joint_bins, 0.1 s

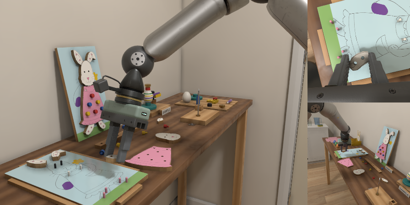R joints 32 44 57 107 -25 38 -49, 544 164 864, 6 37 -93, 99 -15 1, 31. Torso joints 449. Camera 160 632 1129, 50 -84 -23, -86 -51 -1

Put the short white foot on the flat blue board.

128 132 130 130 124 130 119 0 129
